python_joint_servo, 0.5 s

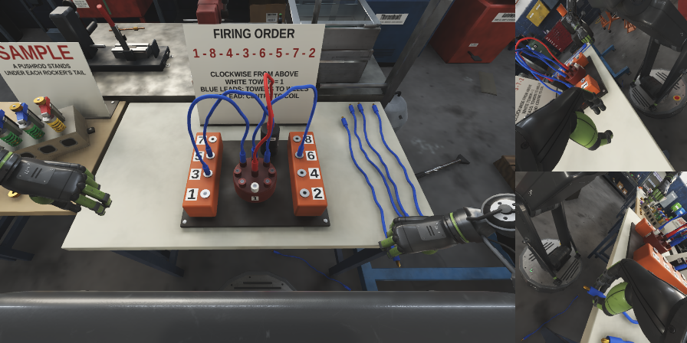R joints 49 100 -89 123 -60 45 86, 210 -336 879, 0 -1 -100, -1 100 -1, 10, tips 14 32 124, 23 56 125, 6 57 125, -10 41 57, -21 40 52. L joints 45 102 -60 116 -49 67 93, 275 368 994, 0 -1 -100, -1 100 -1, 41, tips 15 -19 124, 23 -74 125, 7 -75 125, -10 -41 66, -21 -40 59. Torso joints 473. Base. Head 0 57. Camera 89 0 1429, 54 0 -84, 0 -100 0
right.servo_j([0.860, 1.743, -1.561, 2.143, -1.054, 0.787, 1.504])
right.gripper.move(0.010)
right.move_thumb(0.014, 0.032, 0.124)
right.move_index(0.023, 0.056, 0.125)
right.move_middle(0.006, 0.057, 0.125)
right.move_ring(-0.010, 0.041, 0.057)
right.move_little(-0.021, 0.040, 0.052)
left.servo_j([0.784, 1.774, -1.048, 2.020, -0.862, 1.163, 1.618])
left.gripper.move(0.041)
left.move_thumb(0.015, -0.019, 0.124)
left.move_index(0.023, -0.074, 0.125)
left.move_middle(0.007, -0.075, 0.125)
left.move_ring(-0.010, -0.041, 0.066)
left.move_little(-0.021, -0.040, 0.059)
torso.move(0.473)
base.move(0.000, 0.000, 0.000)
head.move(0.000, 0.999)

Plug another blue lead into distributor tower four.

right.servo_j([0.853, 1.762, -1.570, 2.160, -1.051, 0.772, 1.493])
right.gripper.move(0.000)
right.move_thumb(0.016, 0.043, 0.121)
right.move_index(0.022, 0.049, 0.124)
right.move_middle(0.005, 0.051, 0.123)
right.move_ring(-0.010, 0.043, 0.056)
right.move_little(-0.021, 0.041, 0.051)
left.gripper.move(0.040)
left.move_index(0.023, -0.075, 0.125)
left.move_little(-0.022, -0.040, 0.059)
